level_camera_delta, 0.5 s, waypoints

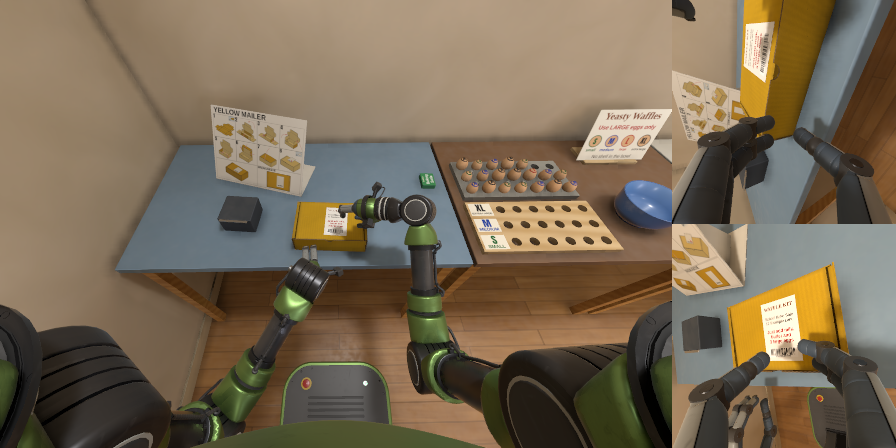R 46 618 454, -39 83 39, 89 45 -8, 38, tips 0 -24 146, 12 23 147, -12 39 149. L -76 688 356, -10 54 84, 10 84 -53, 20, tips 0 19 145, 12 -18 147, -12 -18 147. Base. Camera 1592, 0 82 57, 100 0 0

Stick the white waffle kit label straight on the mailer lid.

R628475491517526499492t500501500i500500500m500484497 L367457494510472496499t500500500i500500500m500500500 B500500500
